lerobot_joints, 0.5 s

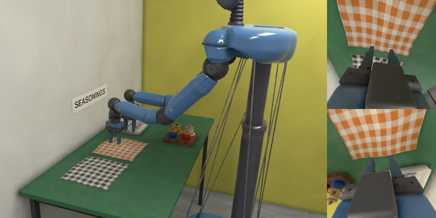R joints -13 35 62 0 -97 -76, 624 -89 885, 0 0 -100, 100 -2 0, 43. L joints -11 35 63 0 -97 -81, 629 112 885, 1 0 -100, -100 2 -1, 43. Torso joints 719. Base. Camera -88 1543 1614, 27 -91 -31, -95 -30 4
{"right_j1.pos": -13.1, "right_j2.pos": 34.8, "right_j3.pos": 62.4, "right_j4.pos": 0.1, "right_j5.pos": -96.9, "right_j6.pos": -75.7, "right_grip.pos": 45, "left_j1.pos": -10.8, "left_j2.pos": 34.6, "left_j3.pos": 62.8, "left_j4.pos": 0.1, "left_j5.pos": -96.8, "left_j6.pos": -80.6, "left_grip.pos": 45, "t1.pos": 718.5, "forward.pos": 0.0, "left.pos": 0.0, "turn_left.pos": 0.0}

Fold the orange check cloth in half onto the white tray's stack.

{"right_j1.pos": -13.1, "right_j2.pos": 34.7, "right_j3.pos": 64.1, "right_j4.pos": 0.1, "right_j5.pos": -98.6, "right_j6.pos": -75.7, "right_grip.pos": 45, "left_j1.pos": -10.7, "left_j2.pos": 34.5, "left_j3.pos": 64.4, "left_j4.pos": 0.1, "left_j5.pos": -98.4, "left_j6.pos": -80.6, "left_grip.pos": 45, "t1.pos": 677.2, "forward.pos": 0.0, "left.pos": 0.1, "turn_left.pos": 0.0}
